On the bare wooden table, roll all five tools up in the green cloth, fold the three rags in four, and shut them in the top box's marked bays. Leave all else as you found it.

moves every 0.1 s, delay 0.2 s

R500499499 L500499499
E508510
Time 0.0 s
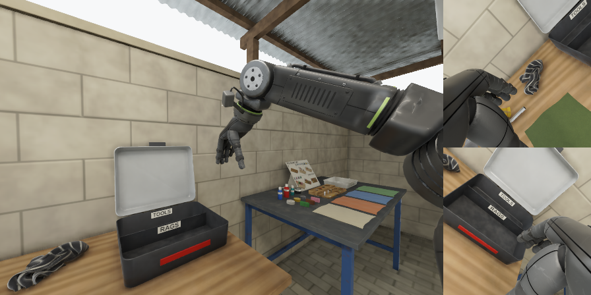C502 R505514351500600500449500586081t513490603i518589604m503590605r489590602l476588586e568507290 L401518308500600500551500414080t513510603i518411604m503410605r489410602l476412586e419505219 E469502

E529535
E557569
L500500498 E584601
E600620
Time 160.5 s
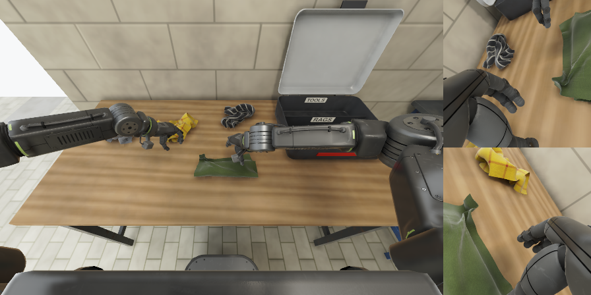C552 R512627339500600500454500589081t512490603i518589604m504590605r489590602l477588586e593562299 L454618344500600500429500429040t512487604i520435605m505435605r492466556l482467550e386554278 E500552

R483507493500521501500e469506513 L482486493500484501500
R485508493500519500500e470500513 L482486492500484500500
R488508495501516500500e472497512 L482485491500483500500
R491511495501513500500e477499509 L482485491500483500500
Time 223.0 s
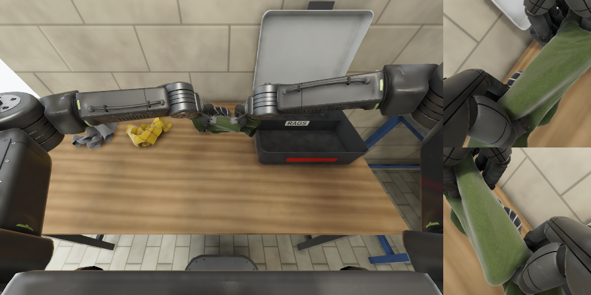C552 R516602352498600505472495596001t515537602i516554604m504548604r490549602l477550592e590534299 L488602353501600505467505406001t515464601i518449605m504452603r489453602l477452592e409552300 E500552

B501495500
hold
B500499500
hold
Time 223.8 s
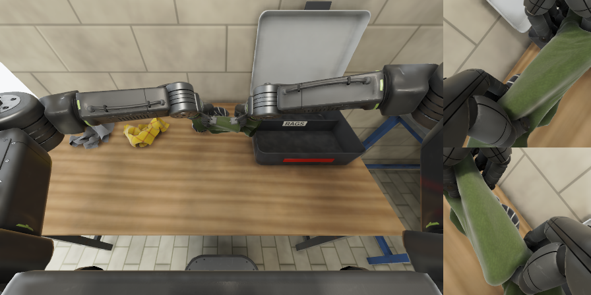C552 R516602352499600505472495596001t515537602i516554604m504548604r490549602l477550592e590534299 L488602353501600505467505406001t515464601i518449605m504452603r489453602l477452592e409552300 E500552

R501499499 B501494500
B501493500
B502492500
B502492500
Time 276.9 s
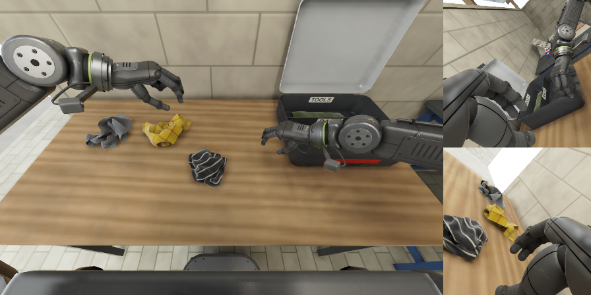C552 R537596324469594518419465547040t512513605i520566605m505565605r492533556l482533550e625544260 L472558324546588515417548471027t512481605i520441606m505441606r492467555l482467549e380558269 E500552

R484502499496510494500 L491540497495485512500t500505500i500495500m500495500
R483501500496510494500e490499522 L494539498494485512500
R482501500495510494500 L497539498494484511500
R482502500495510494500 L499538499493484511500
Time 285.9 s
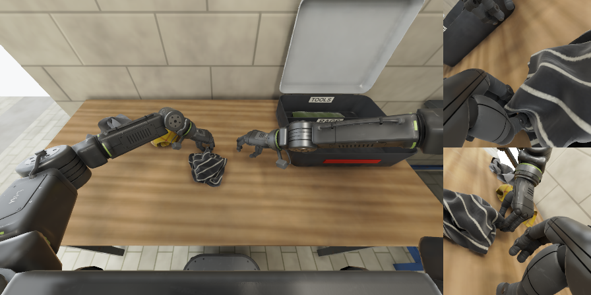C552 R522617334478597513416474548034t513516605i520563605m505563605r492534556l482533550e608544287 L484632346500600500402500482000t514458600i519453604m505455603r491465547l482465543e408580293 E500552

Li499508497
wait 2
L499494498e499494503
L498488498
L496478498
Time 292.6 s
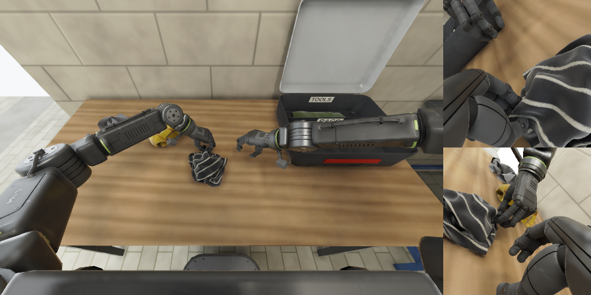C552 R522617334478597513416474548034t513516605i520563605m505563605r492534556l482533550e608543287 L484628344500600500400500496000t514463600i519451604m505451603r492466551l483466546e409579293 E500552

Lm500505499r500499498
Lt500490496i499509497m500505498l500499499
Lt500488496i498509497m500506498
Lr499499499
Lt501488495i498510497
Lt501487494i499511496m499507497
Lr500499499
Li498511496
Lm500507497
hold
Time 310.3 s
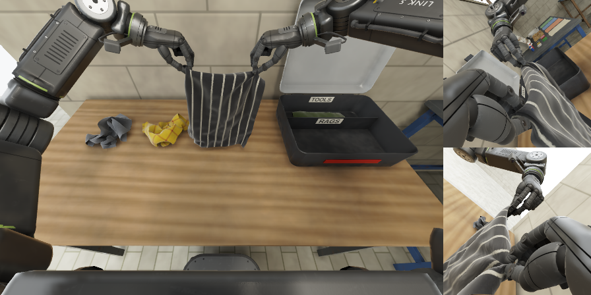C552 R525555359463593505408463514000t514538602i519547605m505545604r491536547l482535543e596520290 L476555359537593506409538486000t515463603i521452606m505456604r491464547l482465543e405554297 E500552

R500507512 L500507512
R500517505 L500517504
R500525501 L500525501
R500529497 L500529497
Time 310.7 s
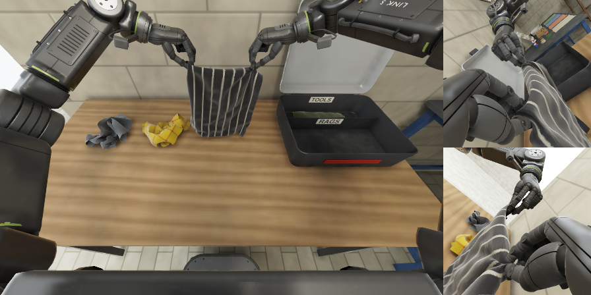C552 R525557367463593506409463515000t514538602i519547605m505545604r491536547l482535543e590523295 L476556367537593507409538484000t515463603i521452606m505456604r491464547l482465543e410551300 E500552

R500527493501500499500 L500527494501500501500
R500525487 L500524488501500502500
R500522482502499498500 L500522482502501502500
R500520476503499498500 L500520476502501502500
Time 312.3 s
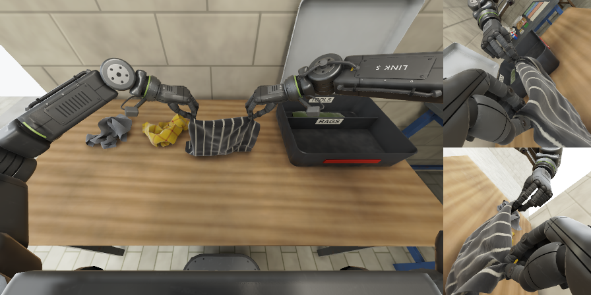C552 R525585344473595514405471509000t514538602i519548605m505545604r491536547l482535543e605526285 L476585344527595515405529490000t515463603i521452606m505456604r491464547l482465543e392565284 E500552

R500520475503499496500 L501520475503501504500
R500520475503499496500 L500520475503501504500
R500519476502499496500 L500520475502501504500e490499488
R500516479 L500516479502501503500e493499491
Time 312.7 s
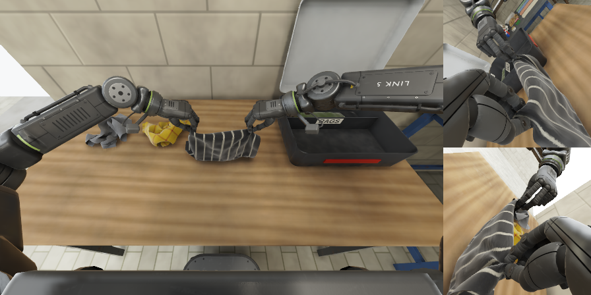C552 R525592336477596517403475507000t514538602i519548605m505545604r491536547l482535543e608527282 L476591336523596517403525492000t515463603i521452606m505456604r491464547l482465543e389566280 E500552

R500512483501500497500 L500512483
R500507489501500498500 L500507490501500502500
R500504494
L500501497
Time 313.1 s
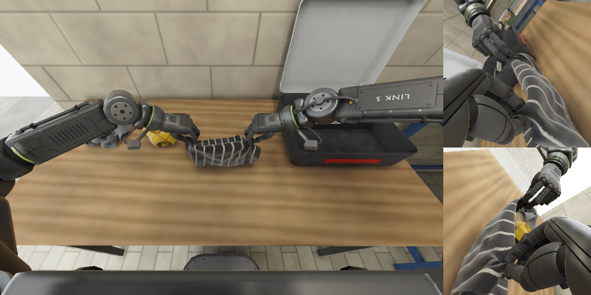C552 R525597330480596519403478506000t514538602i519548605m505545604r491536547l482535543e608526281 L476597329520596519403521493000t515463603i521452606m505456604r491464547l482465543e386566277 E500552

hold
hold
hold
hold
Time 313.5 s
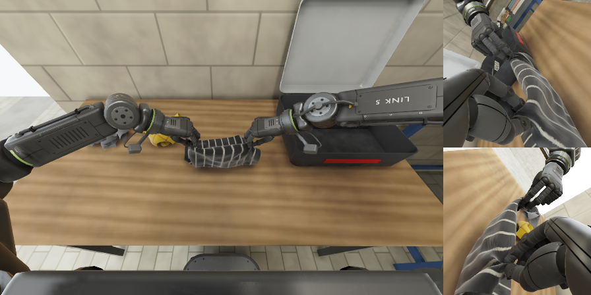C552 R525598328481596519402479506000t514538602i519548605m505545604r491536547l482535543e608525281 L476598328519596520402520493000t515463603i521452606m505456604r491464547l482465543e386566276 E500552

R499502502499500499500 L499503502499500500500
R498506506499499499500 L498506504498499501500
R497511511498498498500 L497511508497498502500
R496514515497498498500 L496514511497497502500
R495515518497498498500 L496516514497497502500
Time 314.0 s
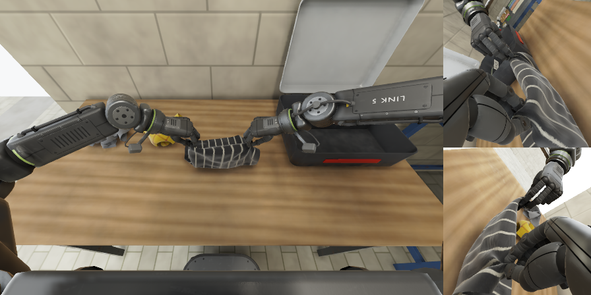C552 R524599330482597518402480506000t514538602i519548605m505545604r491536547l482535543e607525282 L476599329518597519402520492000t515463603i521452606m505456604r491464547l482465543e386567277 E500552

R494515519496498498500 L495516515497497502500
R493514520497498498500 L495514516497497502500
R493513521497498498500 L494513517496497502500
R493512522497498498500 L494512518497497501500
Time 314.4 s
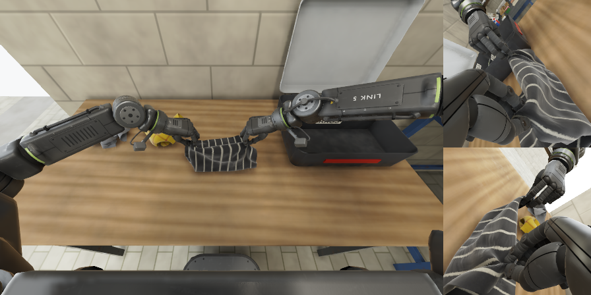C552 R523604335483598514402483504000t514538602i519548605m505545604r491536547l482535543e603529288 L474605334516598515402517488000t515463603i521452606m505456604r491464547l482465543e388568278 E500552

R493511523497498499500 L494512518497497501500
R493511522497499499500 L494512518497497501500
R493512522497499499500 L494512518497498501500
R493513521497500498500 L494513517496498502500
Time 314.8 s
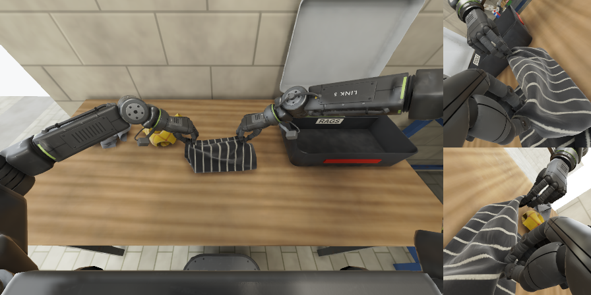C552 R521609342485598510401485502000t514538602i519548605m505545604r491536547l482535543e598533294 L472609339514598512402516484000t515463603i521452606m505456604r491464547l482465543e390570281 E500552

R493514521497500498500 L495513517496498502500
R494514521497500498500 L495514517496497502500
R494515521497500498500 L495515517496497502500
R495516520497500498500 L495516517496498502500
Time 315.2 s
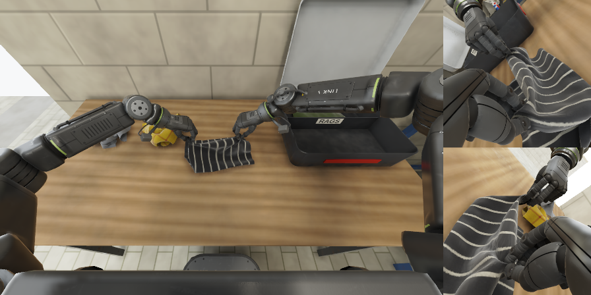C552 R518613350487599506401487502000t514538602i519548605m505545604r491536547l482535543e592538299 L471613345512599508403513482000t515463603i521452606m505456604r491464547l482465543e394572283 E500552

R494517519497500497500 L495517516496498502500
R495518518497500497500 L496518515
R495518517498501497500 L496518514498499502500
R496519516 L497519513499499502500
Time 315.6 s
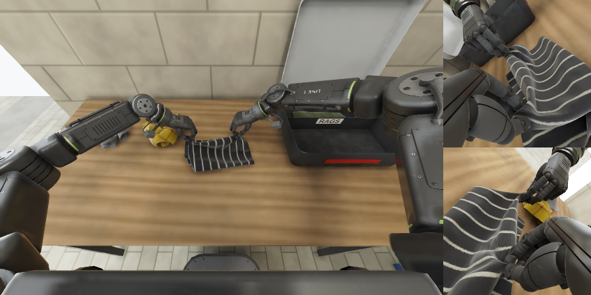C552 R516619356489599501401489502000t514538602i519548605m505545604r491536547l482535543e584543304 L469619351510599503403511479000t515463603i521452606m505456604r491464547l482465543e397574287 E500552

R497520514500501498500 L497519512499499503500
R498517511 L498517509e512503509
R498514508 L498514507500500502500
R499508504501500499500
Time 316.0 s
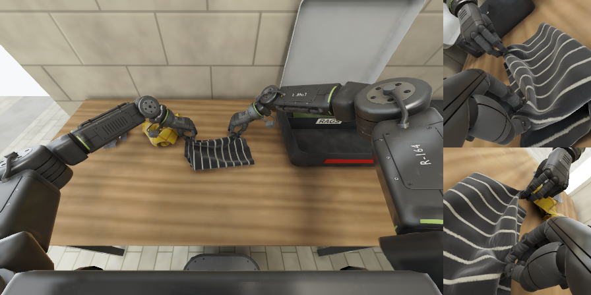C552 R515625361492600500400492503000t514538602i519548605m505545604r491536547l482535543e577549307 L468625355508600501403508477000t515463603i521452606m505456604r491464547l482465543e402576289 E500552

hold
hold
hold
hold
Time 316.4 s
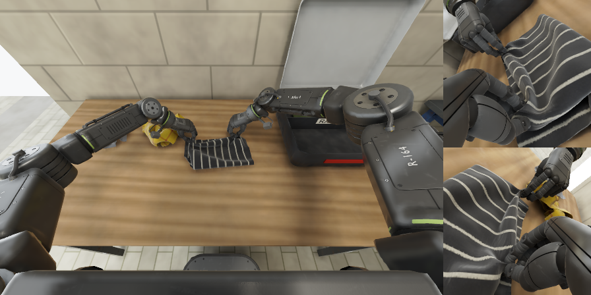C552 R515628363493600500400493503000t514538602i519548605m505545604r491536547l482535543e574552308 L467628357507600501403507477000t515463603i521452606m505456604r491464547l482465543e403576290 E500552

hold
R501501499 L500501499
R501503500 L500503500
R500505501 L500505500
R500507501 L500506501
R500508502 L500507501
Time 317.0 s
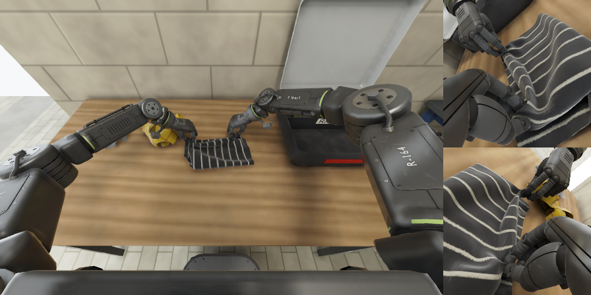C552 R515629364493600500400493503000t514538602i519548605m505545604r491536547l482535543e574553308 L467629357507600501403507477000t515463603i521452606m505456604r491464547l482465543e404577290 E500552

R500508502 L500508501
R500507501 L501507501
R500505500 L501505500
R501503500500500500500 L500503500
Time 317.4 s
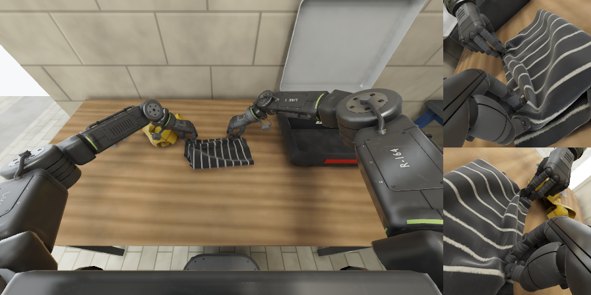C552 R514631364493600500400493503000t514538602i519548605m505545604r491536547l482535543e572555308 L467631358507600501403507477000t515463603i521452606m505456604r491464547l482465543e405578291 E500552

hold
hold
hold
hold
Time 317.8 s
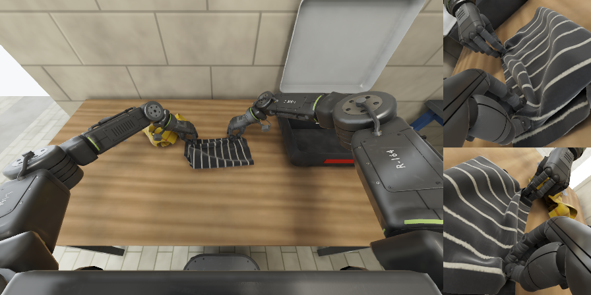C552 R514633365493600500400493503000t514538602i519548605m505545604r491536547l482535543e572557308 L467632358507600501403507477000t515463603i521452606m505456604r491464547l482465543e405579291 E500552

Rt500512494i499491496m500494497r500500501 Lt500486494i497511496m500506497r500500501
R502499499t499503498i499496498m500499499r501498502l500500502 L499499499t499495498i498506498m500501499r500501503l501501503
Rt498492502i500502500m501505501r500499505l501498506 L498499499t498506501i499498499m501494501r500502507l500501503
R504499499t498490502i500503500r500499507l500499505 L497499499t498507501m501495501r500501505l500501505
R504499499t498484502i500509500m501511501l500499503 L496499499t498514501i500492499m501489501l500501504
R504499499t499493501i500504500m500506501r500500504l500500501 L496499500t499507501i501496500m500496501r500500502l500501503
R503498499t500492500i500507500m500508500l500500501 L497499500t500508500i500493500m500493500
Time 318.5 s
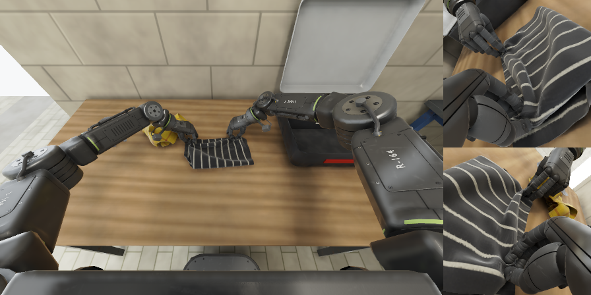C552 R515633365493600500400493503004t513533603i520550605m505549604r492534552l482533547e572557308 L467632358507600501403507477004t514467603i519451605m505452605r492466552l482466547e405579291 E500552

R503498499m500504500r500500501l500500501 L498499499t500506500i500495500m500495500r500500502
L499499499
Rl501500501 Lr500500501
hold
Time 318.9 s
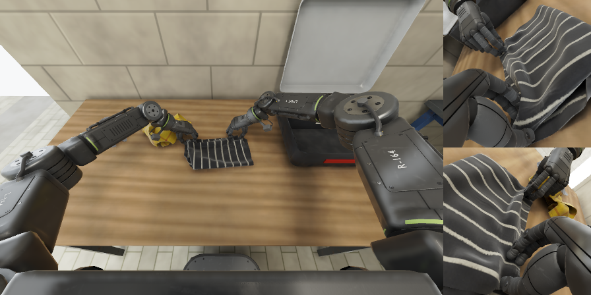C552 R516632365493600500400493503023t512522604i520557605m506558605r492534555l481533549e572557308 L465632358507600501403507477022t513478604i520443605m506443605r492466554l482467550e405579290 E500552

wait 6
R501499498
hold
hold
hold
R502494501t500498500i500501500m500501500 L498494502t500501500i500499500m500499500
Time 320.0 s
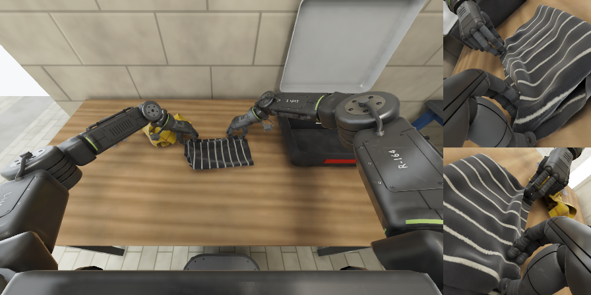C552 R516632365493600500400493503025t512521604i520559605m506559605r492534556l482533550e573557308 L465632358507600501403507477026t512480604i520441605m506441605r492466555l482467550e405579290 E500552

R503488503t500497500i500502500m500502500 L495488504t500502500i500498500m500498500
R506480503i500502500 L492479505
R509473502500501500500t500497500i500502500m500502500 L490473504t500502500i500498500m500498500
R513469498500504500500 L490469502500498500500
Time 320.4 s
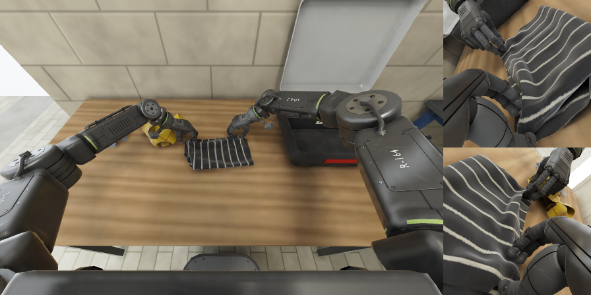C552 R517630366493600500400493503029t512519604i520560605m506560605r492534556l482533550e573556308 L464630359507600501403507477029t512481604i520440605m506440605r492466555l482467550e405578291 E500552

R515467494500508500500i500502500m500502500 L491467499500496500500t500502500i500498500m500498500
R518467489500512500500 L492467495500493500500
R519469485500515500500 L493468492500492500500e484484492
R518473483500514500500 L495473491501492500500
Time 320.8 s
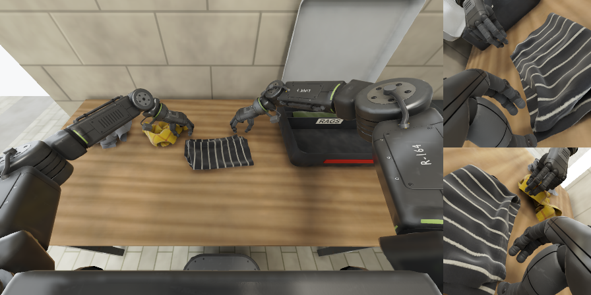C552 R521621365493600501401493508033t512517604i520562605m506562605r492534556l482533550e577549306 L461621360507600501403507475033t512483604i520438605m506438605r492466555l482467550e402574290 E500552

R514479484500512500500e524478485 L497480491500493500500
R509487489500508500500e515490491 L499488494
L499494496
hold
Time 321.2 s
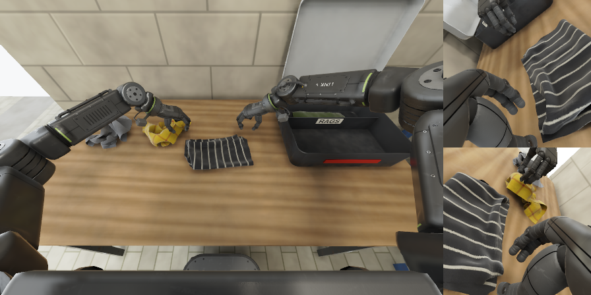C552 R526613361494600502403493523034t512517604i520563605m506563605r492534556l482533550e587539302 L459613358507600503406507467034t512484604i520437605m506437605r492466555l482467550e397570288 E500552

hold
hold
hold
R492500499500498500500t500498500i500501500m500501500 L508500494t500501500i500499500m500499500
R483500500499496499500t500497500i500503500m500503500 L518501488500502501500t500503500i500497500m500497500
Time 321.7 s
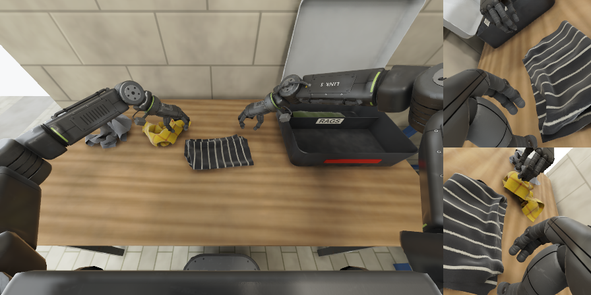C552 R527612360494600502404493525034t512517604i520563605m506563605r492534556l482533550e590537300 L459612357507600502406507466034t512484604i520437605m506437605r492466555l482467550e396569287 E500552

R471502500499494498500 L531503481500503502500
R463505500499492498500t500497500i500503500m500503500 L540505475500505503500t500503500i500497500m500497500
R459508499499491498500 L545507472500505503500e511501509
R458511499500490498500t500497500i500502500m500502500 L545510470499506502500t501502500i500498500m500498500
